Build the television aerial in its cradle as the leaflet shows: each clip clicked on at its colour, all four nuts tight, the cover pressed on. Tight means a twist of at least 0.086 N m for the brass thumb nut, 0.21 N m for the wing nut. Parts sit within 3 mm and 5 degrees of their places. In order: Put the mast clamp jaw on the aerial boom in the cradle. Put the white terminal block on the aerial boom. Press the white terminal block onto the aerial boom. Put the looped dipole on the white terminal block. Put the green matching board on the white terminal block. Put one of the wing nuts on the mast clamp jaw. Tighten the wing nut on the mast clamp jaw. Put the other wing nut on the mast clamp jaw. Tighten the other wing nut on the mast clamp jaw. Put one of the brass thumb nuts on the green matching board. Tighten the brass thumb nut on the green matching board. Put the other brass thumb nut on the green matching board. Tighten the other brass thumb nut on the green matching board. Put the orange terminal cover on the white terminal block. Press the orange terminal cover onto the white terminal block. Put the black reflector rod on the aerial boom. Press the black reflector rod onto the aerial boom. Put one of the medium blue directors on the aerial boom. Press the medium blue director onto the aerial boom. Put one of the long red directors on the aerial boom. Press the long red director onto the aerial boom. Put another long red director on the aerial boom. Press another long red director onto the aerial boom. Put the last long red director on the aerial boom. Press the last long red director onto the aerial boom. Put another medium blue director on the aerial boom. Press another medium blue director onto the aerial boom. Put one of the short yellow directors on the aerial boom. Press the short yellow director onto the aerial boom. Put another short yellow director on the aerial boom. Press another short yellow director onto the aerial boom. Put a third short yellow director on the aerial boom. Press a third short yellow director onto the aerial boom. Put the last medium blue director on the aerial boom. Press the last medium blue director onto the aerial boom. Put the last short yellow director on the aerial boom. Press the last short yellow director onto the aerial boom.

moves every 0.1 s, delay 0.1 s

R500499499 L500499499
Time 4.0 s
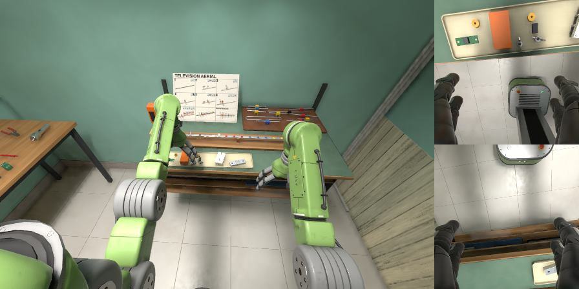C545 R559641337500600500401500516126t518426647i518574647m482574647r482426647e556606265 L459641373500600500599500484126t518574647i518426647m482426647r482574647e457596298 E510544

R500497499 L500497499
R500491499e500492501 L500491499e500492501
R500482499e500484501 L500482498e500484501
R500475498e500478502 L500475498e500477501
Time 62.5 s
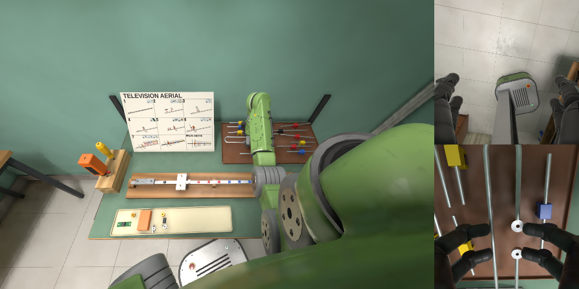C556 R539673373501600502492502400039t519473631i518528631m482527631r482473630e541626297 L383656170500600500484500599126t518574647i518426647m482426647r482574647e443616212 E475555

R460493452499523501500
R459496452499524501500
R459498452498525501500
R458498454498525501500
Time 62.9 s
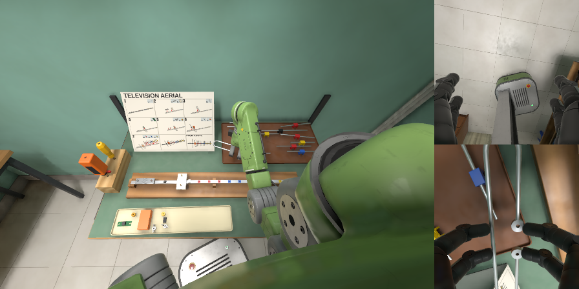C556 R522671354501600501459502409039t519473631i518528631m482527631r482473630e539630281 L383656170500600500484500599126t518574647i518426647m482426647r482574647e443616213 E475555

R456498455499527501500e499502474
R453497458499528501500e500497478 Le500500500
R450497461499529501500
R448497465499531501500
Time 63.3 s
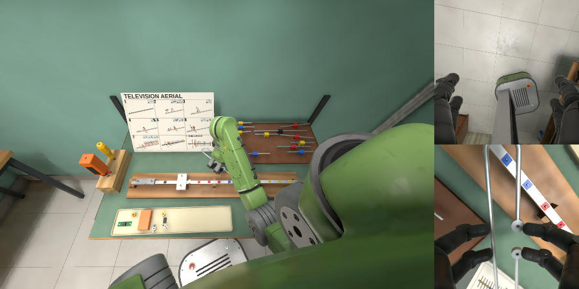C556 R505671338501600501430502428039t519473631i518528631m482527631r482473630e538631273 L383657170500600500484500599126t518574647i518426647m482426647r482574647e443617213 E475555

R445497470499533501500
R443496475499534502500
R443497479499533502500
R448498482499531501500
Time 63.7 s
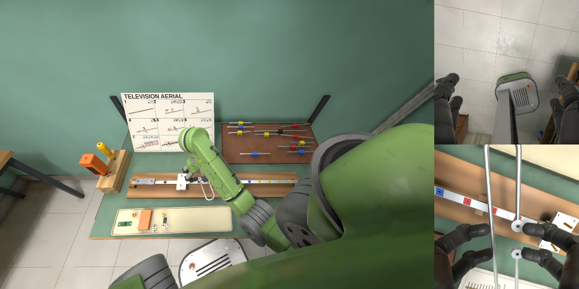C556 R479669325501600501404501474039t519473631i518528631m482527631r482473630e531634275 L383657170500600500484500599126t518574647i518426647m482426647r482574647e443617213 E475555

R460501487499524501500
R474503491500516502500
R488502495
R497500498500502501500
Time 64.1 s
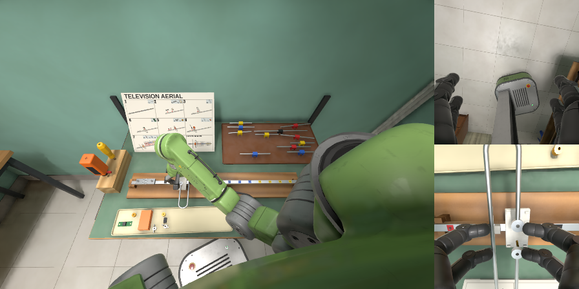C556 R467670320501600501400501498039t519473631i518528631m482527631r482473630e525636277 L383657170500600500484500599126t518574647i518426647m482426647r482574647e443617213 E475555

Rt500507497i500491497m500491497r500508498
Rt500506497i500492498m500492497r500507498
R501500500
R502502501499500501500
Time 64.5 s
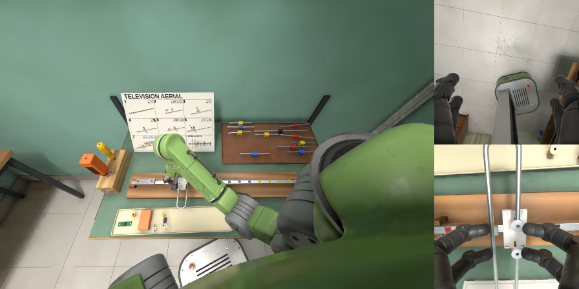C556 R467670320500600500400500499039t519473631i518528631m482527631r482473631e524636277 L383657170500600500484500599126t518574647i518426647m482426647r482574647e443617213 E475555

R503503502499499501500
R503504501e501500499
R502504500e501499498
R501503500e501499499
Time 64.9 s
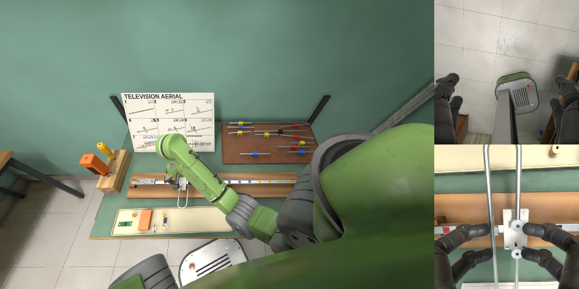C556 R468672321500600499400500498039t519473631i518528631m482527631r482473631e525637277 L383658170500600500484500599126t518574647i518426647m482426647r482574647e443617213 E475555

R501503500e500500499
R501503499e502499499 Le500501500
R501504499e501500498
R501504500e502499499 Le500502500
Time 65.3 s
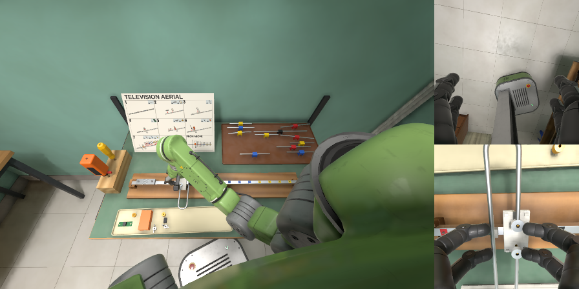C556 R467674321500600499400500498039t519473631i518528631m482527631r482473631e525637277 L383658170500600500484500599126t518574647i518426647m482426647r482574647e443618213 E475555

R501504500
R502504500
R502505500
R501505500
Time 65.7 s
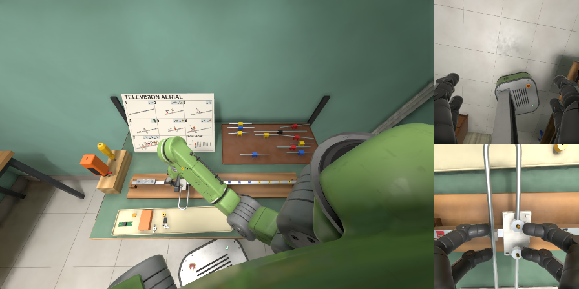C556 R468677321500600499400500498039t519473631i518528631m482527631r482474631e526637277 L383658170500600500484500599126t518574647i518426647m482426647r482574647e443618213 E475555

R501505500
hold
hold
Rt500505498i500493498m500493498r500505499
Rt500502499i500498499m500498499r500502499
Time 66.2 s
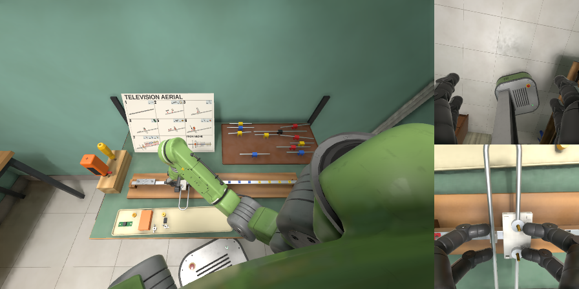C556 R467678321499600499400499498039t519473631i518528631m482527631r482474630e526638277 L383658170500600500484500599126t518574647i518426647m482426647r482574647e443618213 E475555

Rt500499500i500501500m500501500r500499500
Rt500498500m500502500
Rt500497500i500502500m500503500r500497500
Rt500497500i500503500m500503500r500497500
Rt500496501i500506502m500505501r500494501
hold
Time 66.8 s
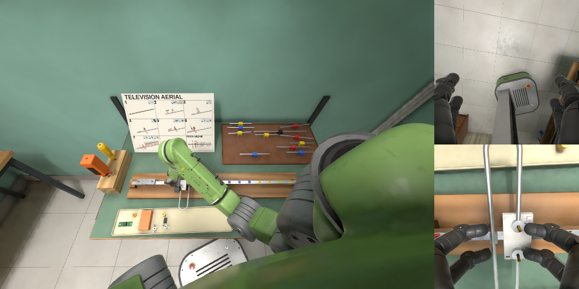C556 R468678321500600499400500498046t519469631i518531631m482530631r482470630e526638276 L383658170500600500484500599126t518574647i518426647m482426647r482574647e443618213 E475555

Ri500502501r500497501
Rr500499501
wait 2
R501493499
R501485499
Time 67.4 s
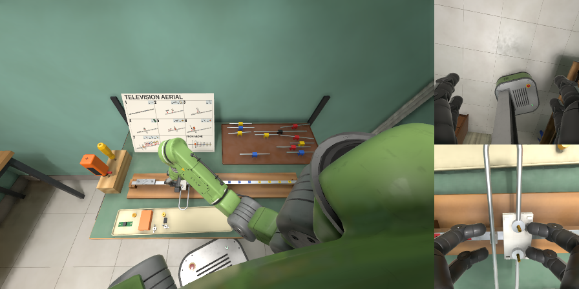C556 R468678321500600499400500498050t519467632i518533632m482533632r482467632e526638276 L383658170500600500484500599126t518574647i518426647m482426647r482574647e443618213 E475555

R501476500
R501472500
R501475500
R501482499
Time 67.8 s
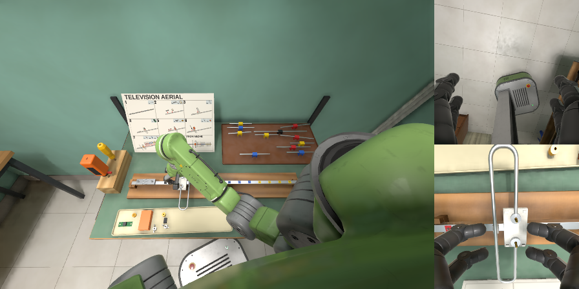C556 R467668321499600500400499498050t519467632i518533632m482533632r482467632e525632277 L383658170500600500484500599126t518574647i518426647m482426647r482574647e443618213 E475555

R501490499
hold
hold
hold
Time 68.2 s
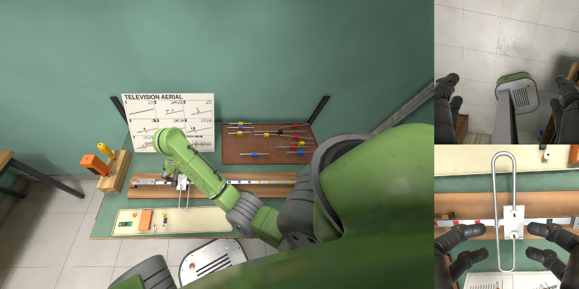C556 R467665321500600499400500498050t519467632i518533632m482533632r482467632e525630277 L383658170500600500484500599126t518574647i518426647m482426647r482574647e443618213 E475555

hold
hold
R502500500
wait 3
Rt500498502i500501502m500502502r500498502
Rt500490509i500510509m500510509r500489509
Rt500475515i500525515m500525515r500475515
Rt500465512i500533512m500532512r500468512
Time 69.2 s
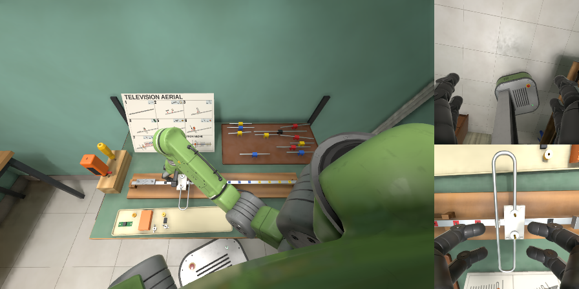C556 R468665321500600499400500498062t519461638i518539638m482540638r482460638e525630277 L383658170500600500484500599126t518574647i518426647m482426647r482574647e443618213 E475555

Rt500474506i500528506m500528506r500472506
Rt500484500i500517500m500517500r500483500
Rt500493499
Rr500498500
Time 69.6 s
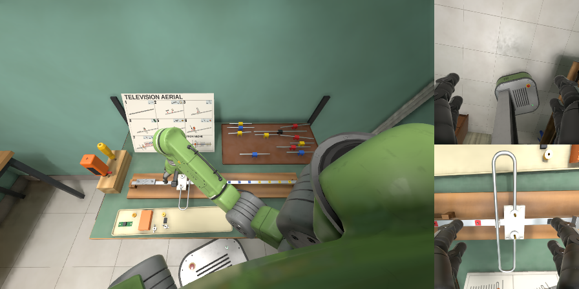C556 R468665321500600499400500498126t519429647i518573647m482572647r482427647e525630277 L383658170500600500484500599126t518574647i518426647m482426647r482574647e443618213 E475555

Ri500501500m500501500r500499500
hold
R500500499500499500500t500509500i500494500m500493500r500507500
R496501497500496501500t500513500i500488500m500487500r500512500
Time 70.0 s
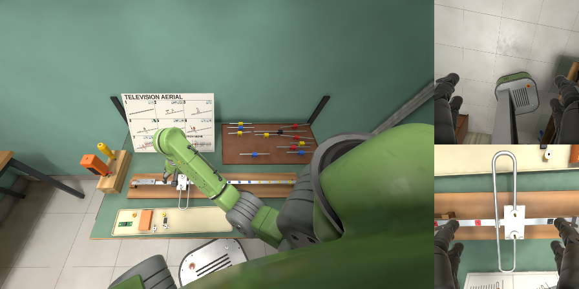C556 R468665321500600499400500498126t519426646i518574646m482574646r482426647e525630278 L383658170500600500484500599126t518574647i518426647m482426647r482574647e443618213 E475555

R492501494500493502500t500512500i500488500m500488500r500512500
R487501491500490502500t500508500i500489500m500489500r500511500e497497498 Le500501500
R483502488500487502500t500506500i500488500m500488500r500511500e496496497
R479504485500483503500i500488500m500488500r500511500
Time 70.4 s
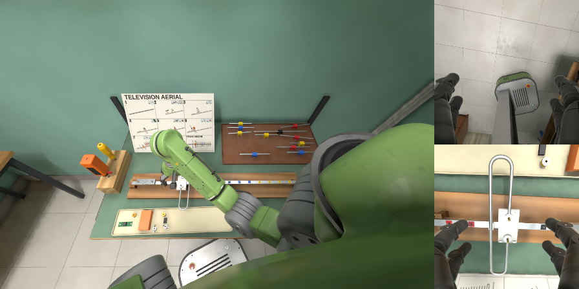C556 R463666318498600499401498486102t519441647i518559647m482559647r482441647e523630277 L383659170500600500484500599126t518574647i518426647m482426647r482574647e443619213 E475555

R476504483501481504500t500505500i500489500m500488500r500511500
R474504482501480504500t500506500i500488500m500488500r500511500
R474504482501479504500t500508500i500488500m500488500r500511500
R474504481501479505500t500509500i500488500m500488500r500512500
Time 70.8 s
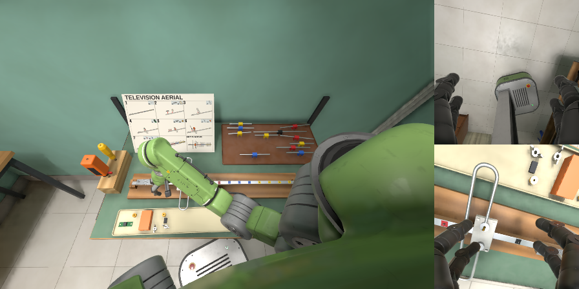C556 R452668311494600499409494459081t519448647i518545647m482544647r482455647e519632276 L383659170500600500484500599126t518574647i518426647m482426647r482574647e443619213 E475555

R473504481502479505500t500509500i500488500m500488500r500512500
R473505481502479505500t500509500i500488500m500488500r500512500
R474505482502479505500t500508500i500488500m500488500r500512500
R474504482502479505500t500511500i500488500m500489500r500512500
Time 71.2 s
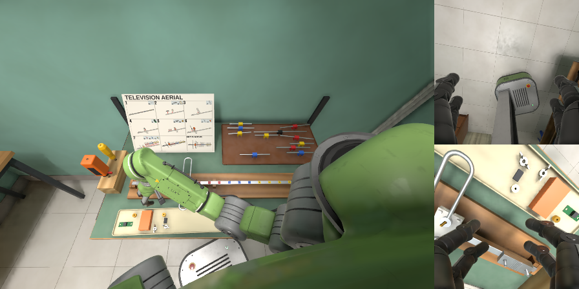C556 R440671303488599499427490433055t519459647i518531647m482530647r482468647e514633275 L383659170500600500484500599126t518574647i518426647m482426647r482574647e443619213 E475555

R474503482503479504500t500512500i500495500m500495500r500506500
R473504481503479504500t500512500i500495500m500496500r500506500
R473505481503480505500t500512500
R473504482504480505500t500503499i500492498m500493498r500508498
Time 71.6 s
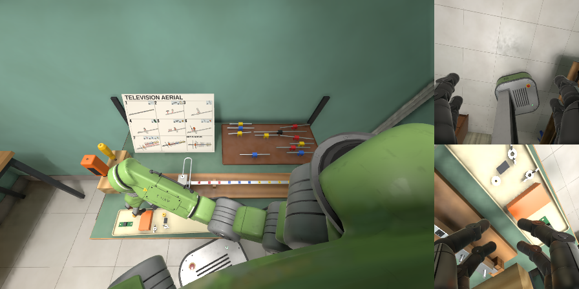C556 R428673295484599498451490413033t519473647i518522647m482522647r482478647e509632274 L383659170500600500484500599126t518574647i518426647m482426647r482574647e443619213 E475555

R474504482504479505500t500502500i500499500m500499500r500501500
R474504481504479505500t500502500
R475505482504480505500
R476504484504481504500
